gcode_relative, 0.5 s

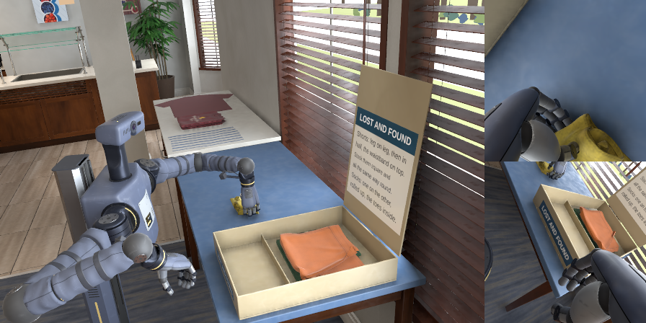R 274 -382 178, 0 0 -100, 61 79 0, 26, tips 15 26 124, 21 67 125, 4 68 125, -12 67 122, -28 70 109. L 468 311 27, -6 58 -81, -8 81 58, 21, tips 15 -26 124, 21 -62 125, 4 -62 126, -12 -63 122, -28 -62 109. Base. Camera 525 -1356 938, -3 93 -38, 100 0 -9

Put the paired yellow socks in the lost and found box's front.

T1 G91 G1 X0.0 Y0.0 Z0.0 A0.0 B0.0 C0.0 S26.3
T2 G91 G1 X0.1 Y3.2 Z-2.2 A0.0 B0.0 C0.0 S3.2
T2 M100 (thumb) 0.2 -6.9 0.2
T2 M100 (index) 0.0 7.4 0.2
T2 M100 (middle) 0.0 9.2 0.2
T2 M100 (ring) 0.0 7.6 0.1
T2 M100 (little) -0.3 7.6 0.1
